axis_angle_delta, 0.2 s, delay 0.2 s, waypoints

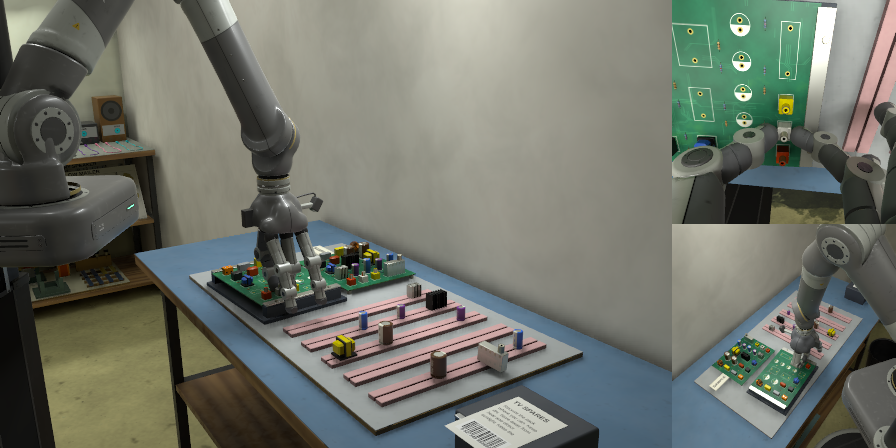R 396 188 865, 0 0 -100, 60 -80 -1, 11, tips 0 -18 175, 30 95 176, 0 16 177, -30 95 176. Base. Camera 580 -985 1301, -6 96 -27, 100 5 -3

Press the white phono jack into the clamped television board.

position: 0.3 0.0 1.5; gripper: 1.4; thumb: 0.0 -0.2 0.0; middle: 0.0 0.1 0.0; ring: 0.0 0.0 0.0
base: 0.0 0.0 0.0
